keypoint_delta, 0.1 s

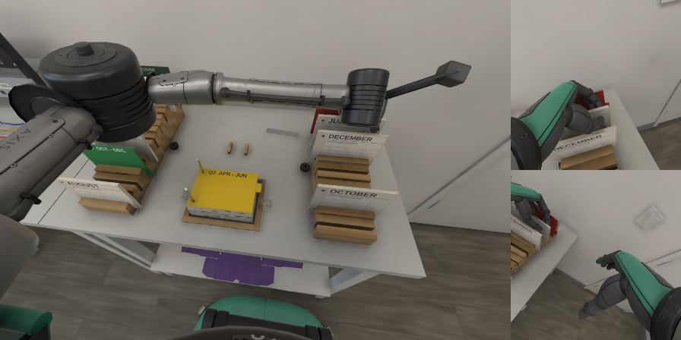R 447 208 202, -1 100 1, 13 -1 99, 96, tips 15 -12 123, 21 106 124, 4 106 125, -13 107 122, -28 104 102. L 256 316 366, 49 86 11, -6 16 -99, 17, tips 15 -31 125, 24 -63 126, 6 -63 125, -10 -40 66, -21 -39 60. Base. Head 8 45. Camera 466, -2 80 60, 100 2 0

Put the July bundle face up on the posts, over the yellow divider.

R500500500t500500500 L500500500501498511499501489t500494500i500506500m500505500r500500500l500500499 B500500500 E500500
